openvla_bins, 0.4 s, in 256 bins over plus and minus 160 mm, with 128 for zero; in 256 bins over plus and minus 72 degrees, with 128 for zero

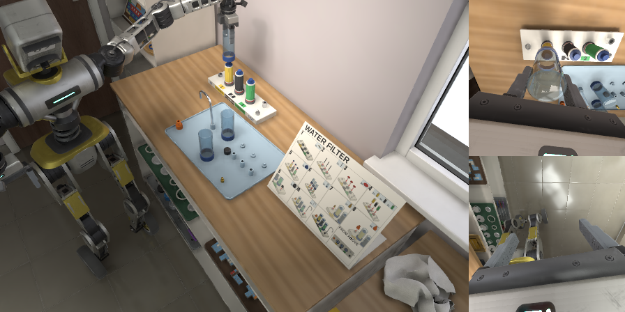R -610 112 993, 0 67 74, -67 55 -50, 110. L -26 -530 1593, 0 67 74, 41 68 -61, 54. Base. Camera 1111, 0 -67 -74

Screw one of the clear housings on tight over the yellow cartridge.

128 128 128 128 128 128 255 129 136 136 128 128 128 105 128 128 128
